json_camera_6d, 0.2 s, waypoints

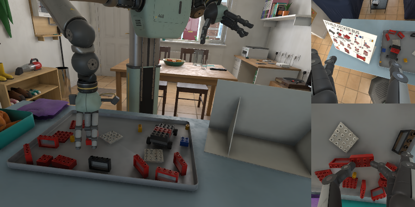R -220 94 631, -6 92 38, 15 38 -91, 36, tips 0 -28 145, 23 92 138, 0 25 146, -23 90 139. L 254 -255 704, 15 95 -27, -99 16 3, 126, tips 0 76 145, 23 -103 129, 0 -74 147, -23 -103 129. Base. Camera 410, 6 -92 -38
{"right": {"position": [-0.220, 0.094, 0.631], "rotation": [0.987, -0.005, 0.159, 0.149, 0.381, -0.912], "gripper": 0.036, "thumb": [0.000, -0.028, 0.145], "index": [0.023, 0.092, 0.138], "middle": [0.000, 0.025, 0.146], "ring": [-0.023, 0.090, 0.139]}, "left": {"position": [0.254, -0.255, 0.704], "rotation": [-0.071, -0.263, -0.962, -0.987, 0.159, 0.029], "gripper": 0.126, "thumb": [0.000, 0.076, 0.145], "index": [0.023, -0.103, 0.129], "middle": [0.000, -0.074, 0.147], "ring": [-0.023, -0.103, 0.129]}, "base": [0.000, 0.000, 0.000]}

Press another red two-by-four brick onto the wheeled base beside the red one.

{"right": {"position": [-0.181, 0.079, 0.639], "rotation": [0.952, -0.066, 0.299, 0.301, 0.377, -0.876], "gripper": 0.021, "thumb": [0.000, -0.024, 0.144], "index": [0.023, 0.089, 0.140], "middle": [0.000, 0.019, 0.145], "ring": [-0.023, 0.083, 0.143]}, "left": {"position": [0.255, -0.255, 0.704], "rotation": [-0.065, -0.260, -0.964, -0.987, 0.158, 0.024], "gripper": 0.126, "thumb": [0.000, 0.076, 0.145], "index": [0.023, -0.102, 0.129], "middle": [0.000, -0.074, 0.147], "ring": [-0.023, -0.102, 0.129]}, "base": [0.000, 0.000, 0.000]}
